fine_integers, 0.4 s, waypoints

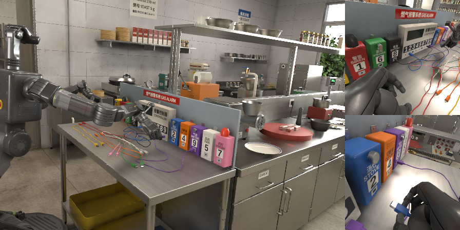R 495 -603 53, 40 -14 -91, -34 -94 0, 4, tips 20 33 107, 18 58 108, 6 45 62, -10 43 55, -22 42 51. L 574 -18 135, -47 -47 -74, -71 71 0, 13, tips 15 -27 124, 15 -66 125, 6 -44 74, -10 -41 66, -21 -39 59. Base. Camera -748 -1411 526, 84 49 -21, 51 -86 6
49513,-60271,5307,29509,-5156,6531,395,2005,3269,10694,1819,5831,10846,610,4498,6224,-983,4299,5538,-2211,4187,5074,57441,-1788,13459,9388,-22533,3560,1299,1522,-2691,12444,1533,-6628,12549,649,-4353,7383,-965,-4069,6586,-2147,-3897,5935,0,0,0

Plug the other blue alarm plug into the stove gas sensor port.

49570,-60256,5273,29475,-5105,6526,0,2045,4558,10084,2042,4721,10238,612,4499,6184,-993,4320,5513,-2177,4181,5096,57504,-1775,13417,9441,-22526,3533,1332,1545,-2666,12386,1526,-6681,12522,627,-4350,7357,-971,-4021,6576,-2064,-3909,5933,4,-2919,-97
